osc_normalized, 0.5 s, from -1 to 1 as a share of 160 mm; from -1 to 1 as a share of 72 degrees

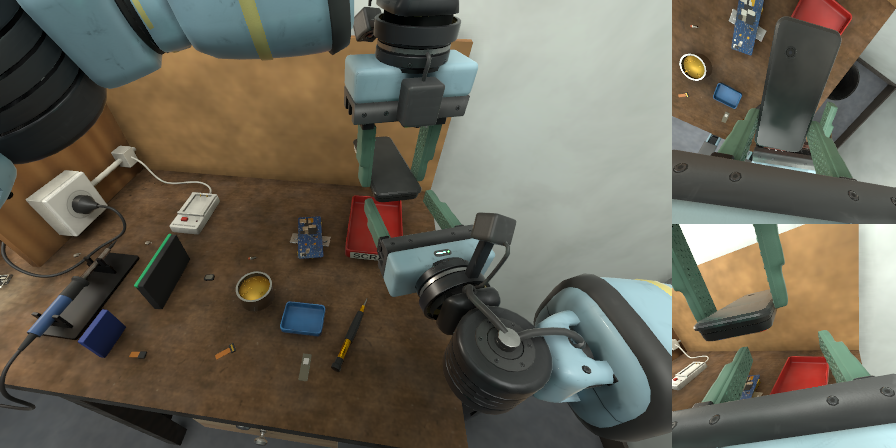R 544 -36 146, 94 34 -1, 34 -94 0, 76. L 532 -16 207, -1 0 -100, 31 -95 0, 55. Base. Head 8 45. Camera 236 11 409, 70 10 -71, 14 -99 0

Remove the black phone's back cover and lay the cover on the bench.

[0.000, -0.002, 0.000, 0.000, 0.000, 0.000, -0.38, -0.050, -0.156, -0.003, -0.002, 0.003, 0.027, 0.18, 0.000, 0.000, 0.000, 0.000, 0.000]
